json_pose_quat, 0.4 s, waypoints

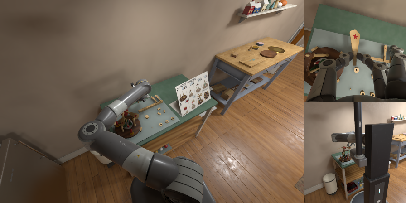R 732 -4 203, 50 9 -86, 31 -95 8, 4, tips 0 -16 175, 30 104 172, 0 11 177, -30 99 174. Base. Camera 15 129 953, 64 -24 -73, -35 -94 0
{"arm": {"position": [0.732, -0.004, 0.203], "rotation": [0.001, -0.951, -0.163, -0.264], "gripper": 0.004, "thumb": [0.000, -0.016, 0.175], "index": [0.030, 0.104, 0.172], "middle": [0.000, 0.011, 0.177], "ring": [-0.030, 0.099, 0.174]}, "base": [0.000, 0.000, 0.000]}

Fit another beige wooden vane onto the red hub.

{"arm": {"position": [0.700, 0.076, 0.253], "rotation": [0.022, -0.925, -0.263, -0.272], "gripper": 0.000, "thumb": [0.000, -0.008, 0.172], "middle": [0.000, -0.002, 0.171], "ring": [-0.030, 0.094, 0.176]}}
